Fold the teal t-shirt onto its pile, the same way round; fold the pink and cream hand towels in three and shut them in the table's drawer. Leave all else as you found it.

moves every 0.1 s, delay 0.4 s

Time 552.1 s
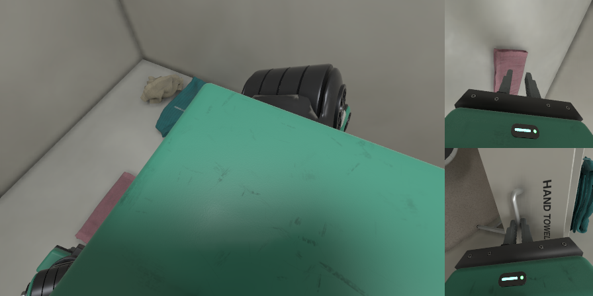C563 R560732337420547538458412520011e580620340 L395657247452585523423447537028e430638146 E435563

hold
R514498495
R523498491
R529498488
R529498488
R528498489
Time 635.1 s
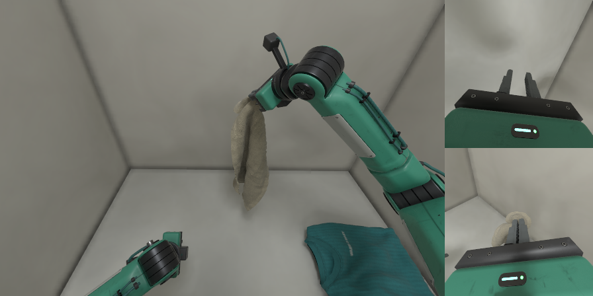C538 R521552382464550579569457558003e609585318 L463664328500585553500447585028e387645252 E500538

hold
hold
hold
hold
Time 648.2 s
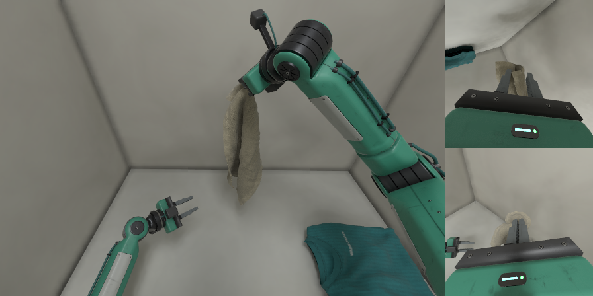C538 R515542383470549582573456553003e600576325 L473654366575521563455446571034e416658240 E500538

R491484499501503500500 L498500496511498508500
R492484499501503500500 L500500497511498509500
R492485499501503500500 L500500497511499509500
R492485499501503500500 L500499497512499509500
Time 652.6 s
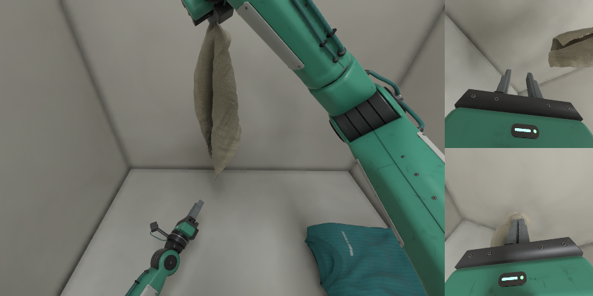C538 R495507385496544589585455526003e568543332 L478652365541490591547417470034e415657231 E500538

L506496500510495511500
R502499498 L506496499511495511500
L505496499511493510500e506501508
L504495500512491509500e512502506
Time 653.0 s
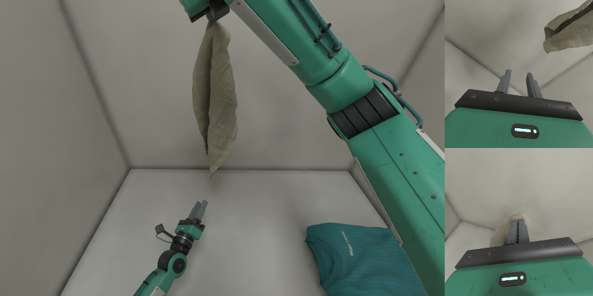C538 R494506385500544590587455522003e566541332 L481651365537481591564434461034e416658233 E500538

L504494500512490508500
L504494500512490508500
L503494500512490508500
L503493500512491508500
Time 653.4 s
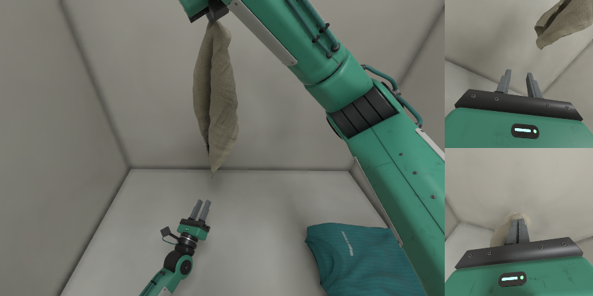C538 R494506385501544590587455521003e565541332 L483650365532472590576452458034e418658235 E500538

L503493499512491508500
L504493499513490508500
L504493500513490508500
L504492500512490508500
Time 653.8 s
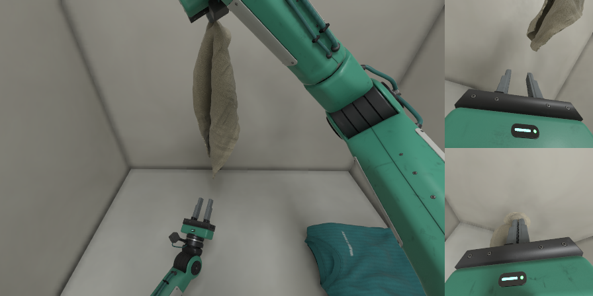C538 R494506385501544590587455521003e565541332 L484647366523459588588469463034e425659237 E500538

L503492499512490508500
L503492499512491508500
L503492499512491508500
L503492500512490508500
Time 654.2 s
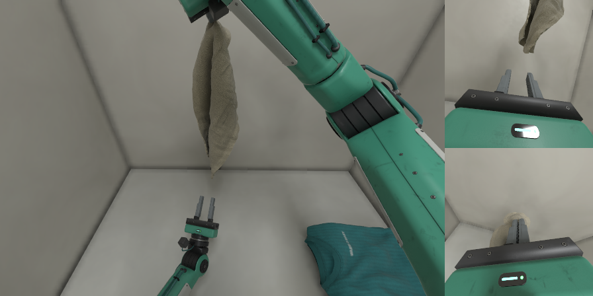C538 R494506385501544590587455521003e565541332 L486645366516445582595487472034e431659241 E500538

L503492500512490508500
L504492499512490508500
L504492499512490508500
L503492499511491508500
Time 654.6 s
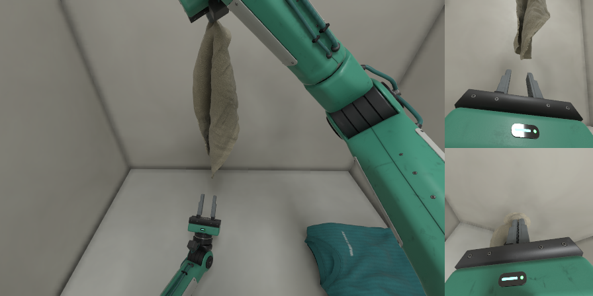C538 R494506385501544590587455521003e565541332 L487642366513434574599501484034e436659246 E500538

L502495499507495505500
hold
L500499499501500500500
hold
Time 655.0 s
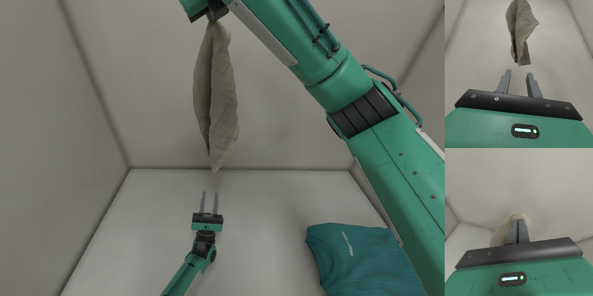C538 R494506385501544590587455521003e565541332 L489639366511422561599516503034e441658252 E500538

hold
L500499498
hold
hold
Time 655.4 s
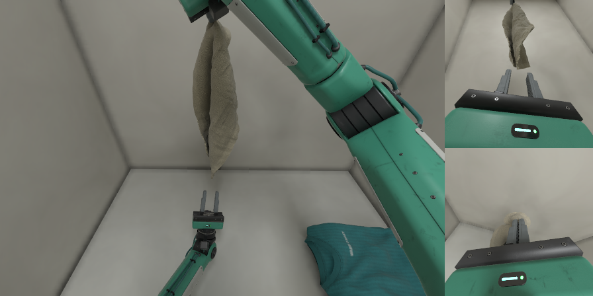C538 R494506385501544590587455521003e565541332 L489638366512418556598520508034e442658255 E500538

hold
hold
hold
hold
L500499499
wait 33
L501491505
L502483510
L503480512
L503481511
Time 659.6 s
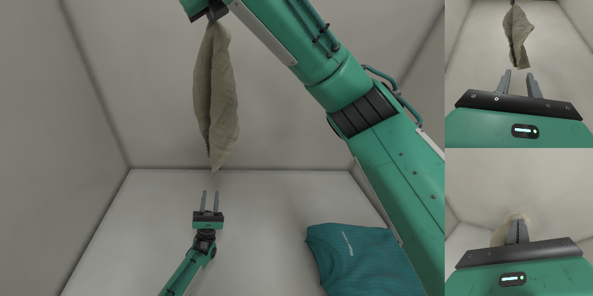C538 R494506385501544590587455521003e565541332 L489638366512418556598520508034e442658255 E500538

L502483509
L502486507
L502487507
L502489506500500500497
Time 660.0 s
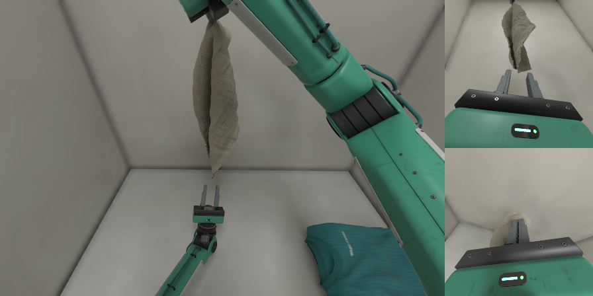C538 R494506385501544590587455521003e565541332 L490632370512418556598520508034e442657257 E500538

L501491504
L501493503
L501495502
L500496500
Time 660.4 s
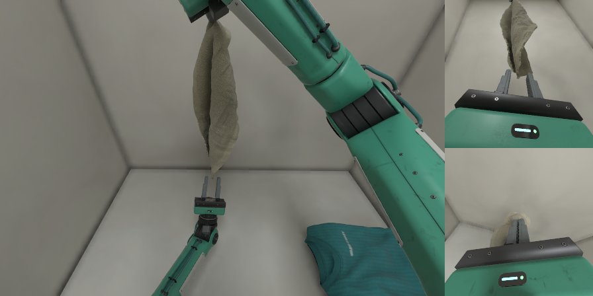C538 R494506385501544590587455521003e565541332 L491626374512418556598520508034e443656260 E500538

L500498499
hold
L500499499500500500492
hold
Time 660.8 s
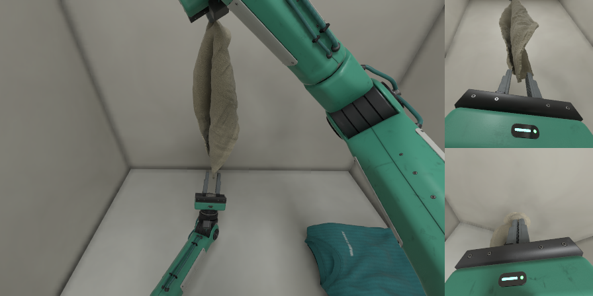C538 R494506385501544590587455521003e565541332 L491623376512418556598520508031e444656262 E500538

hold
hold
L500499498500500500493
hold
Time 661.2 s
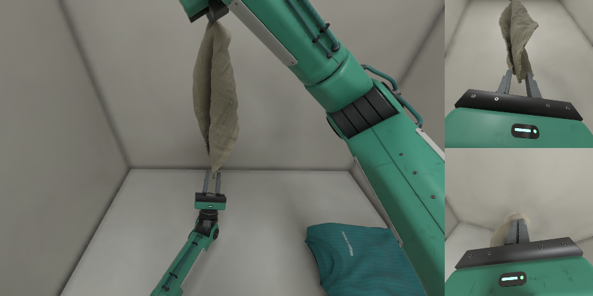C538 R494506385501544590587455521003e565541332 L491623376512418556598520508023e444656262 E500538

L500499499
L500499499500500500493
hold
L500499499500500500495
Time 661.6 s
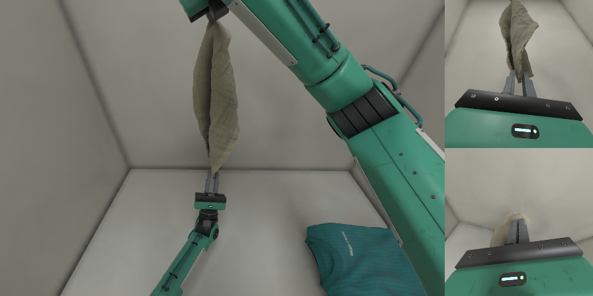C538 R494506385501544590587455521003e565541332 L491623376512418557598520508016e444656262 E500538

hold
hold
hold
hold
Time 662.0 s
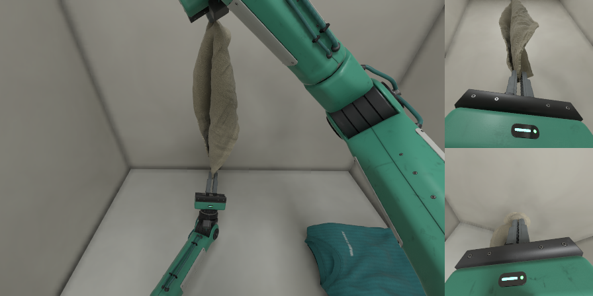C538 R494506385501544590587455521003e565541332 L491623376512418557598520508003e444656262 E500538

Le491498508
L500498498e480496514
Le474495519
Le473493521
Le475491522
Le476490523
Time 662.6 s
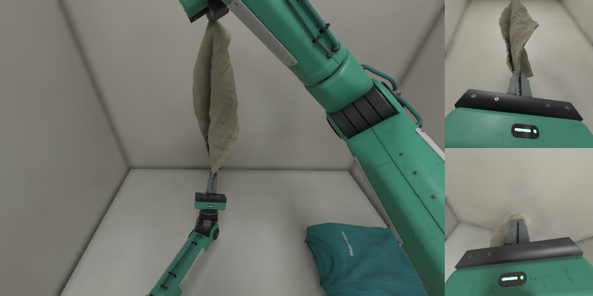C538 R494506385501544590587455521003e565541332 L491623376512419557598520508003e442656263 E500538

Le477488525
Le479486526
R507500499 L500497501498501499500e484489518
R520502500501499501500 L499495504493502498500e490496505
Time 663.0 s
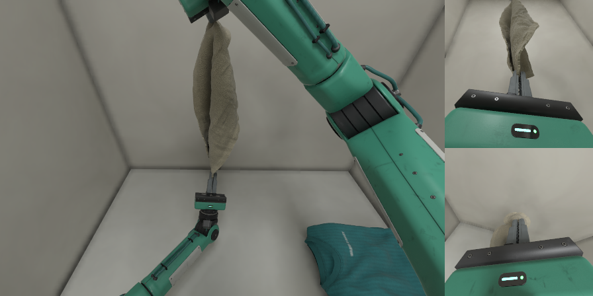C538 R494506385501544590587455521003e565541332 L491623376512419557598520508003e431653270 E500538

R530504501 L500492506489504497500e493501496
R534505501501499501500 L501491506488505496500e495502493
R532506501501498501500 L501491506488504496500e497503493
R530507502 L500491507487504496500e498503493
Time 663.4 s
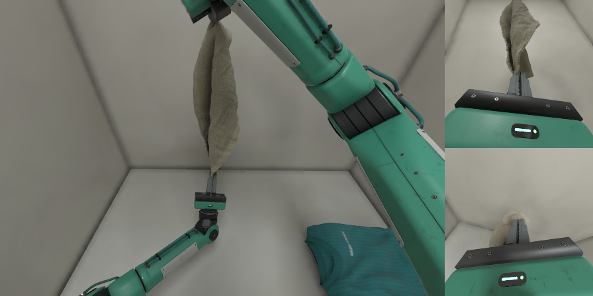C538 R495506385501544590587455521003e566541332 L491623377512419558598519508003e422648279 E500538

R528508502500499501500 L499491508487504496500
R528508501501499501500 L498491508488504496500
R528510501501498501500e530515493 L499492506488504496500
R527510501501498501500e527517493 L501491506488504495500
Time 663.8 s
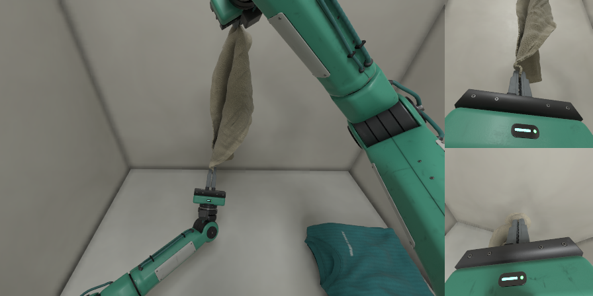C538 R510509386498542591587456523003e578547331 L491619380511432572599514498003e418649276 E500538

R526511501501499501500e525518493 L501490507487504495500e506501497
R524511501501499501500 L500491507487504496490e511505492
R523512502501498501500 L499491507488505496500e517508489
R522512501 L499491506488504496500e519506491
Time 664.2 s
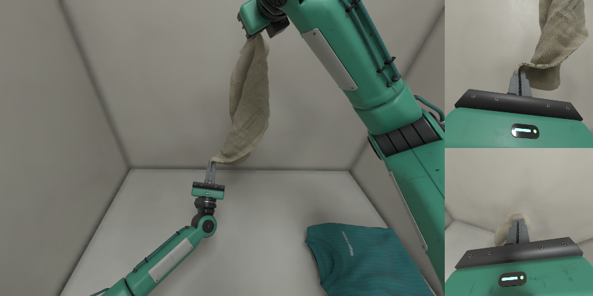C538 R522513387495541591587457524003e591553329 L491615384513446583599507489003e419651272 E500538

R521512501501499501500 L499490506488504496500e510501500
R519513501501498501500 L500490506488504495500e498496511
R517514502500498502500 L500490507488504495500e488491520
R516514502 L500490507487505496500e483488524
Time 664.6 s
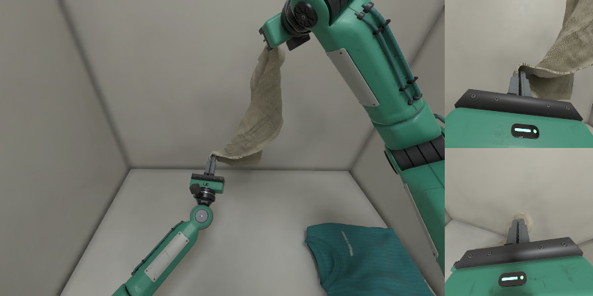C538 R533519389492540591587458526003e601561325 L491612388515461591598498482003e423653268 E500538

R515514501501499501500 L499491506487505496500e480485526
R514514501502498501500 L500491506487504496500
R512514500501498501500 L500490506487504496500
R511515501501498501500 L501490506487505496500
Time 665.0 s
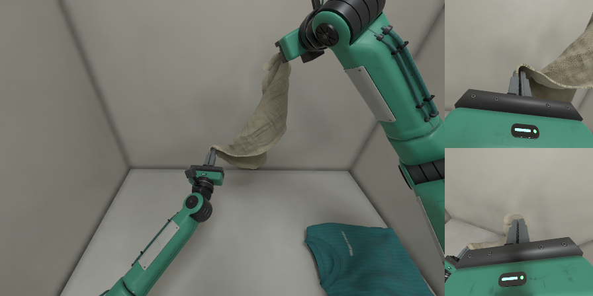C538 R541525390489539591587460528003e610568321 L491608391518475595597489478003e423652271 E500538

R509516501501499501500 L500489506489503493500
R508516501501500502500 L499487506491499488500
R508517501501500502500 L498486506493496485500
R508520501501500503500 L499485506494495485500
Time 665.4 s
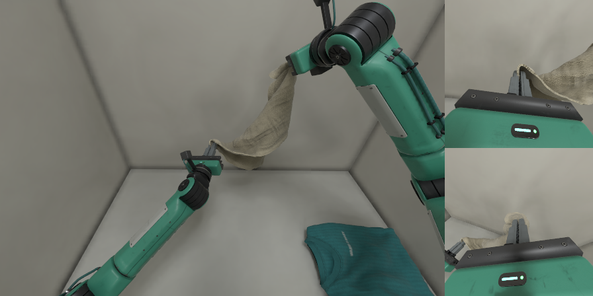C538 R548532391486538591587461530003e617575316 L491604394525495597594478475003e415645282 E500538

R508522501501501503500 L499484507494495485500e528501507
R507523501502501502500 L498484508493495485500e529500508
R507524501502500502500 L498484508493494485500
R507526501501500503500 L498482508493494485500
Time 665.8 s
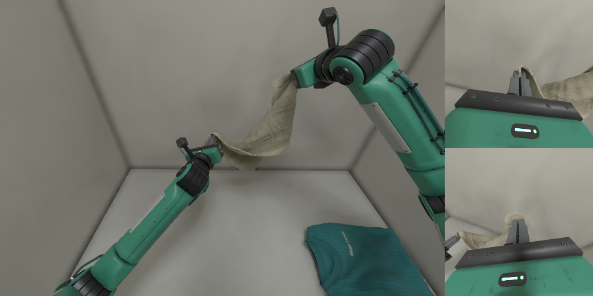C538 R552540392484536592588463530003e621582311 L491599397523503597589458480003e417642288 E500538

R506527501501500503500 L499482507493495485500
R505528502501500502500 L499483508493495485500e533494508
R505528502501500502500 L498483508494495485500e541495505
R505528501501501502500 L499483507494495485500e539492505
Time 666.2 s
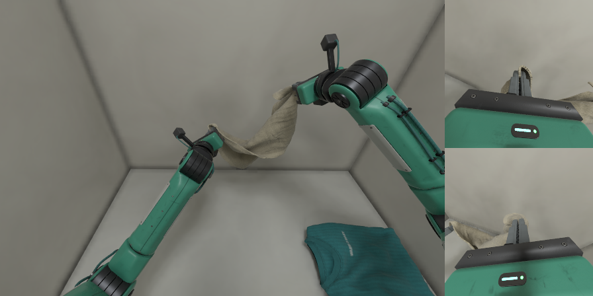C538 R556551393484533593589465528003e625589304 L491592401517509598578438492003e428642291 E500538

R504528500502501503500 L499484507493495485500e533489508
R503528500 L499484507493495484500
R502528500501500502500 L499485506493494485500
R502527501501500503500 L499486506493494485500
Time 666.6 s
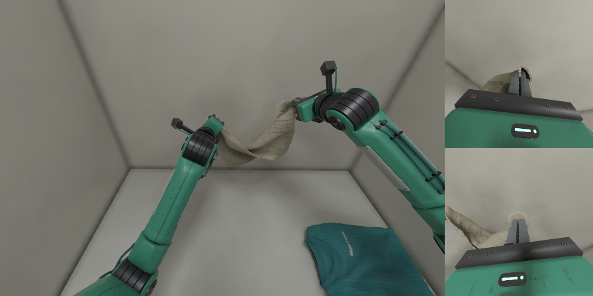C538 R558564395483532593591468528003e629597297 L491585405513516598563422504003e443639295 E500538

R502527500501500503500 L499486506494495485500
R502527500501500502500 L499487505494495485500
R501525499502501502500 L499489504493495485500e516484510
R500524499502501503500 L499490504493495485500e509484512
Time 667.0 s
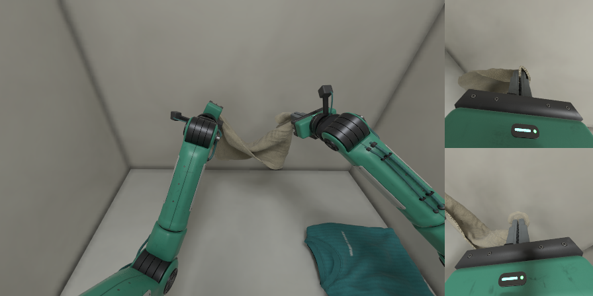C538 R560575396482529594592471527003e630605290 L491579409510523597545412516003e456634298 E500538

R498523499 L498491504495494485500e505486511
R496522499501501502500 L498491504497493486500e501489510
R493522498502502503500 L499491503498491487500e503490508
R490523498502502503500 L499491503499491487500e505490507
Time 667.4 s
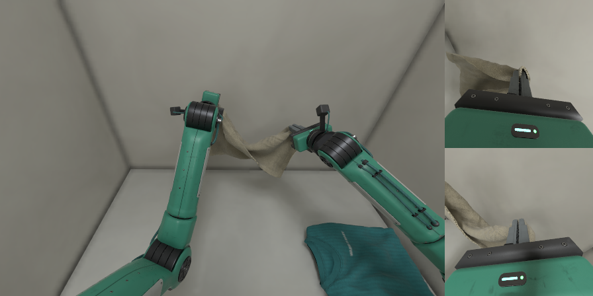C538 R561589396481526595593474525003e630612284 L492574412509532594520407530003e464628302 E500538

R488522499502501503500 L499492503499491487500e502491507
R486521499502501503500 L498492504499491487500e497490509
R488515499502501502500 L498493503500493490500e497492508
R493506498 Le498496504
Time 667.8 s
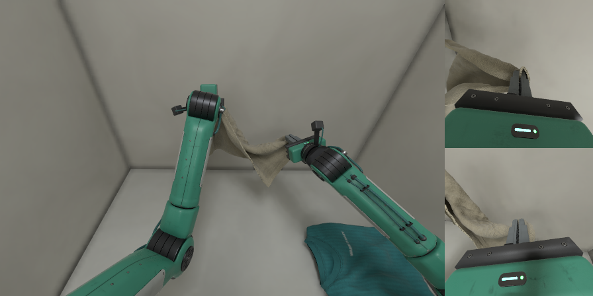C538 R560599396482524596595477523003e628619279 L492570414505535594496406535003e466623306 E500538

hold
L500498497500500499500
hold
R499499499
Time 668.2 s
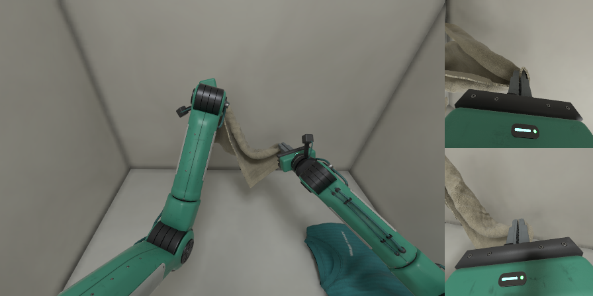C538 R555607396483520596596480522003e622627276 L492568416501535593478409535003e466619309 E500538

hold
L497499499
R497499500 L496499499
L496499498
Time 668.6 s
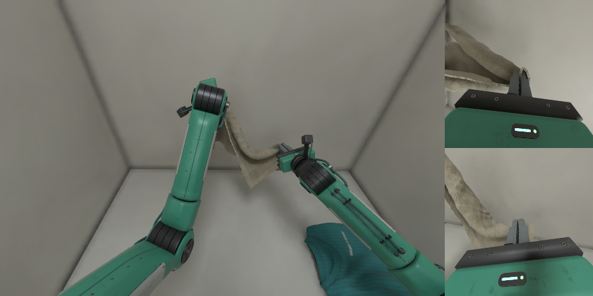C538 R555607396483520596596480522003e621627276 L492568416501536593477409535003e466619309 E500538

R498498499
hold
hold
hold
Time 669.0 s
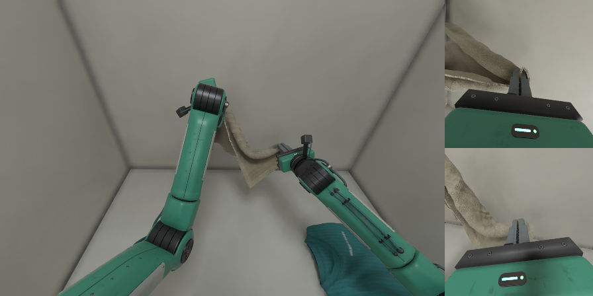C538 R555608397483520596596480522003e621628276 L491568416501536593477409535003e466619309 E500538

hold
hold
hold
hold
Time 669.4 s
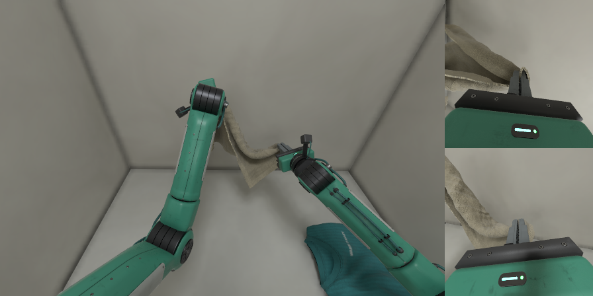C538 R555607397483521596596480522003e621628276 L491568416501536593477409535003e466619309 E500538

hold
hold
R492507499501501501500 L499496501500496494500
R486515499501502502500e484514498 L499493503499492489500e504491506
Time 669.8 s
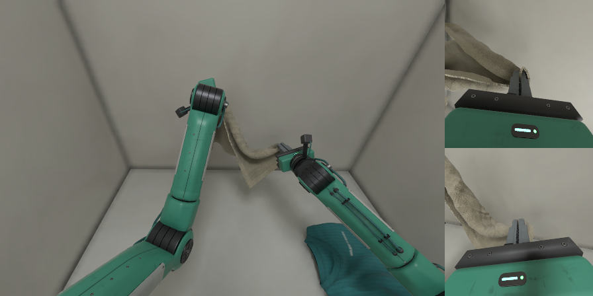C538 R555607397483521596596480522003e621628276 L491568416501536593477409535003e466619309 E500538

R484517498502502503500 L499493503499491487500e499489509
R484514498502501503513 L498494503499491487500e502489507
R486511498502501502500 L498493502499491487500e503489506
R488508497502502502524 L499493501499491487500e500489508
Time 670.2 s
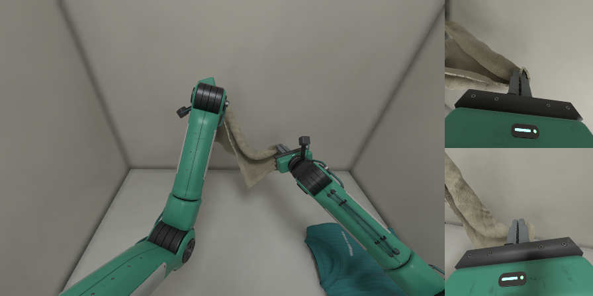C538 R553610397483520597596481521003e619629276 L491567417499536593471411534003e467619309 E500538

R488508496502502503500 L499494501499491487500e502490507
R487506495502502503500 L499495502499491486500e502490506
R486505495503502502500 L499495501499491486500e500489507
R486505494503501502500 L498496500499491487500e503490505
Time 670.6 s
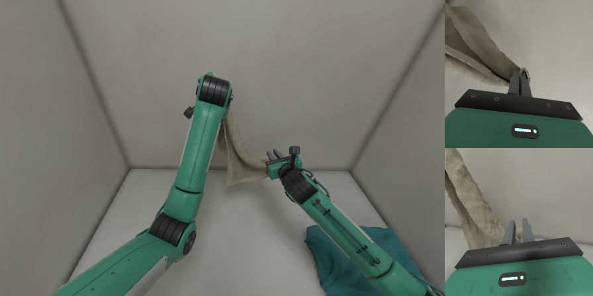C538 R547616397484516597597484518026e612636274 L491565418494539592450419531003e468614312 E500538

R485504493503501503500 L498497500499491487500e508491502
R485504493503502503500 L500497500499491487500e505491503
R485504493503502502500 L499498499499491487500e499491505
R484504493502501502500 L498498498499492488500
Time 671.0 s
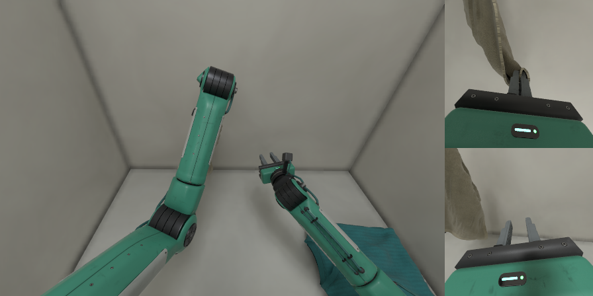C538 R542619395487512598598487515031e604642271 L491563420490542590431432524003e468610314 E500538

R484503493502501502500 L497499498500495492500
R484503492503502503500 L499499498500498497500
R484502491503502503500
R483503490503502502500
